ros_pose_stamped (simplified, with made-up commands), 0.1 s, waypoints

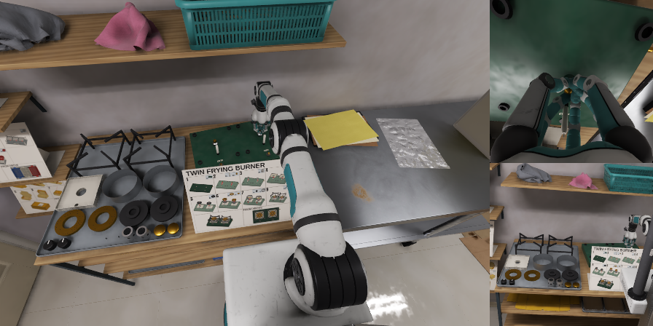R 811 -21 90, 0 -1 -100, -61 -79 1, 5, tips 0 -13 145, 7 -6 144, 9 1 144, 4 8 141, -12 10 143. Base. Camera 21 176 896, 58 -8 -81, -14 -99 0
pose: {position: {x: 0.8109, y: -0.0206, z: 0.0902}, orientation: {x: 0.946, y: -0.325, z: 0.001, w: 0.004}}
gripper: {position: 0.0045}
thumb: {thumb_x: 0.0000, thumb_y: -0.0130, thumb_z: 0.1452}
index: {index_x: 0.0073, index_y: -0.0064, index_z: 0.1443}
middle: {middle_x: 0.0085, middle_y: 0.0012, middle_z: 0.1436}
ring: {ring_x: 0.0040, ring_y: 0.0082, ring_z: 0.1414}
little: {little_x: -0.0122, little_y: 0.0099, little_z: 0.1435}
base: {forward: 0.0000, left: 0.0000, turn_left: 0.000}

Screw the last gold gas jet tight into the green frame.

pose: {position: {x: 0.8080, y: -0.0175, z: 0.0925}, orientation: {x: 0.907, y: -0.421, z: -0.002, w: 0.000}}
gripper: {position: 0.0173}
thumb: {thumb_x: 0.0005, thumb_y: 0.0085, thumb_z: 0.1302}
index: {index_x: -0.0155, index_y: 0.0126, index_z: 0.1223}
middle: {middle_x: -0.0167, middle_y: -0.0115, middle_z: 0.1228}
ring: {ring_x: 0.0026, ring_y: -0.0164, ring_z: 0.1260}
little: {little_x: 0.0203, little_y: -0.0080, little_z: 0.1221}
base: {forward: -0.0001, left: 0.0002, turn_left: 0.000}
